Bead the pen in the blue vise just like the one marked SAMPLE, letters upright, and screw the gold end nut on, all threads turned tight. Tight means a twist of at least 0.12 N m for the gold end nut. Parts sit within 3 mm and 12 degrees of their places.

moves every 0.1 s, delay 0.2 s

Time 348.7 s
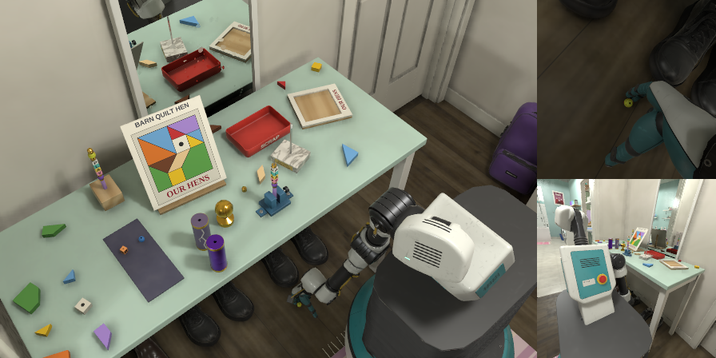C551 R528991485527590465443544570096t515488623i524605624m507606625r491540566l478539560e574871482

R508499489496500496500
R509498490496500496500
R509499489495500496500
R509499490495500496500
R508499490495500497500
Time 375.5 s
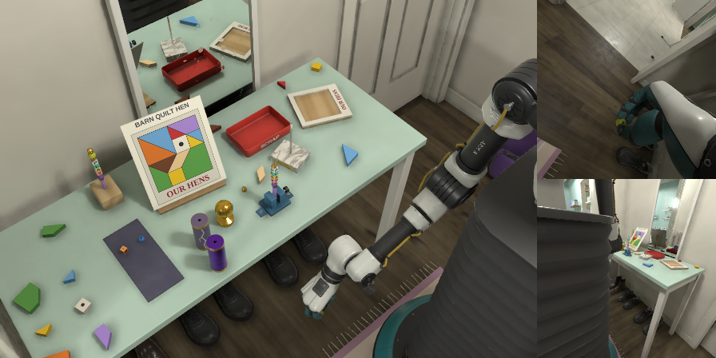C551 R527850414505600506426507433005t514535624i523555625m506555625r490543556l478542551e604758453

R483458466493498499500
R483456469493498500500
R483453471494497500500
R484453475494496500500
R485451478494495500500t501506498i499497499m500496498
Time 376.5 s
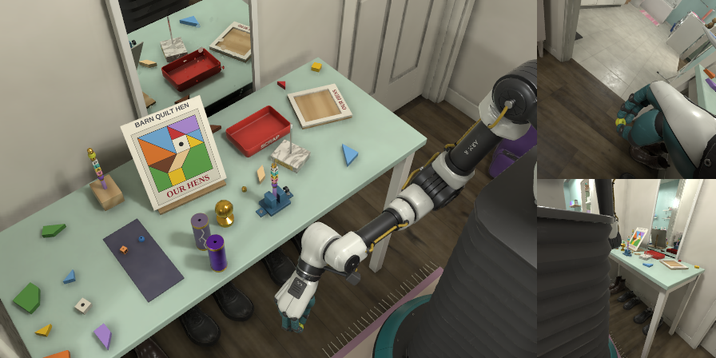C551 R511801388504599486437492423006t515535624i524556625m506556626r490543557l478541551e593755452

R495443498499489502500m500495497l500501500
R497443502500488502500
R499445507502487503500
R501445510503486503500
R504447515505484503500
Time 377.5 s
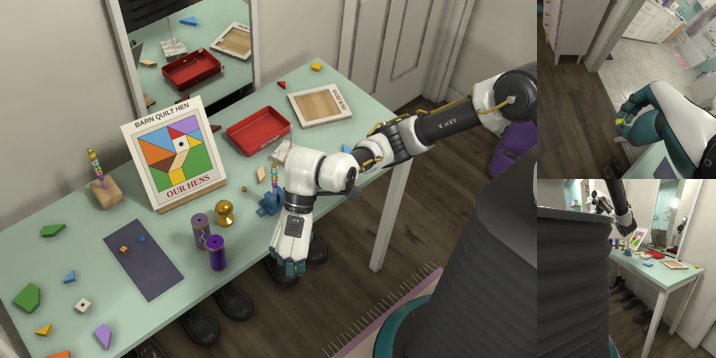C551 R511746399498600500481500402005t515535624i524556625m507555625r490543556l478542551e566735471

R507474522509489502500
R505483515506493501500
R502492507503497500500
hold
hold
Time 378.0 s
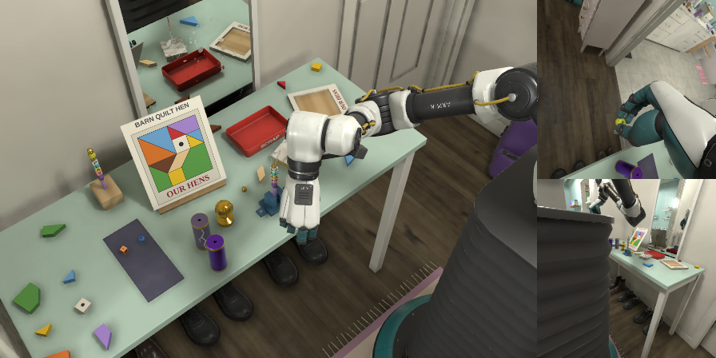C551 R514734409493599512497512401005t515535624i524556625m507555625r490543556l478542551e559723480

hold
hold
hold
R501501498
hold
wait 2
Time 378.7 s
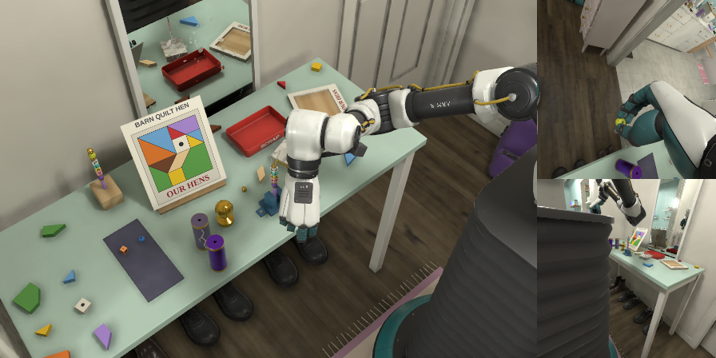C551 R514734409494599512497512401005t515535624i524556625m507555625r490543556l478542551e559724479

B501500497
B506501489
B512503478
B519505466
B525506454
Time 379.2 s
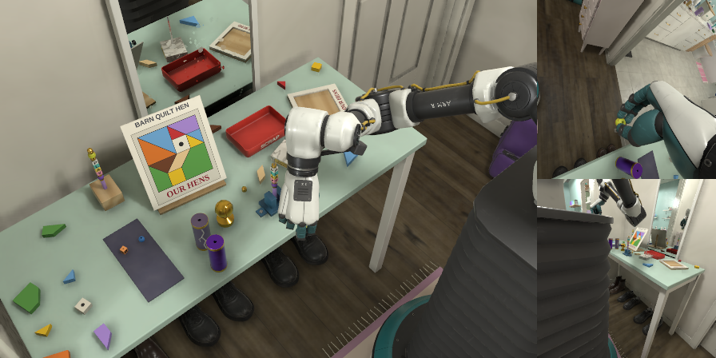C551 R513734412494599512494512401005t515535624i524556625m507555625r490543556l478542551e560724480

B530506444
B535506436
B539507428
B542508422
B543508420
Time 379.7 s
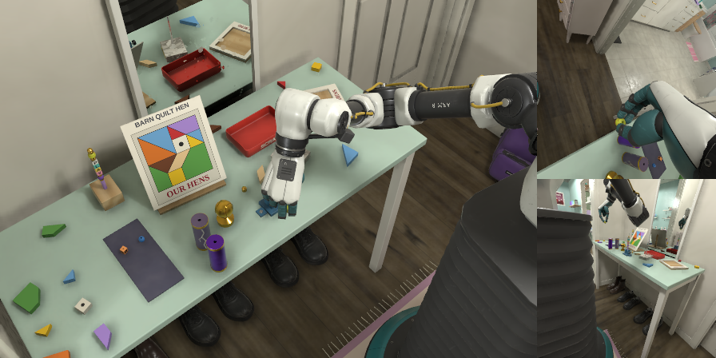C551 R503734430497599513471512405005t515535624i524556625m507555625r490543556l478542551e565724485

B545508418
B544508419
B543508421
B540507426
B537506431
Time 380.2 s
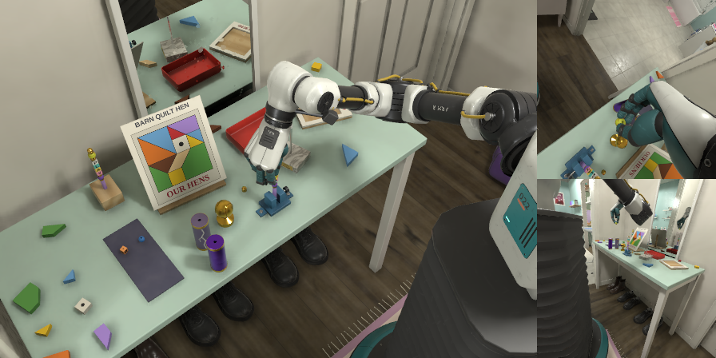C551 R497734449501599514448513416005t515535624i524556625m507555625r490543556l478542551e575721493

B533505438
B528505449
R503501502 B522505460
R505501503 B516504470
B509502483
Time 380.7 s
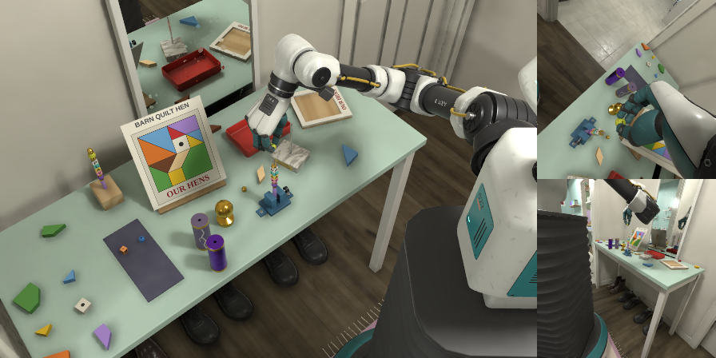C551 R497734471504599513430512429005t515535624i524556625m507555625r490543556l478542551e583720496

R507501504
hold
hold
hold
hold
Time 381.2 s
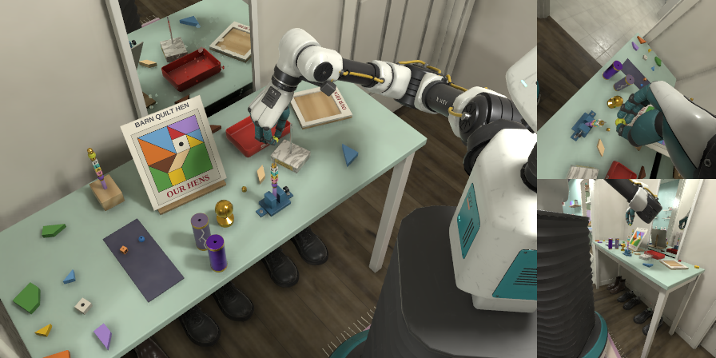C551 R499734473504599513429512431005t515535624i524556625m507555625r490543556l478542551e585719497

R502509501499500500500
R502516501
R502521501498500500500
R502521501498500500500
R502519501498500500500
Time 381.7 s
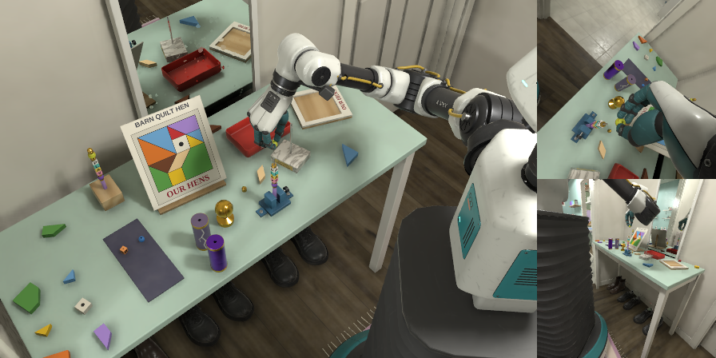C551 R498739472504599512429511430005t515535624i524556625m507555625r490543556l478542551e585722495

R502513501499500500500
R503508502
hold
hold
hold
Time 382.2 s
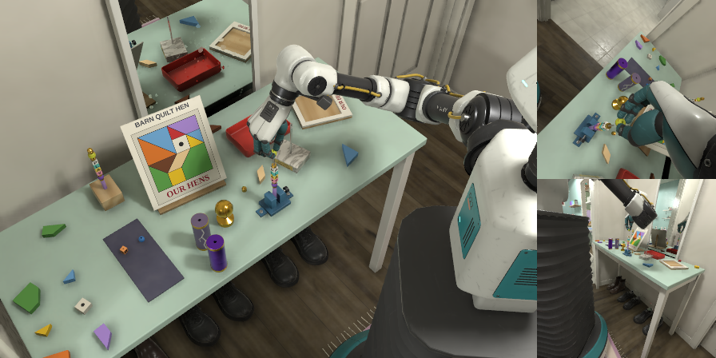C551 R498745472505599510429510430005t515535624i524556625m507555625r490543556l478542551e586725493

hold
hold
R504500503
R505500504
hold
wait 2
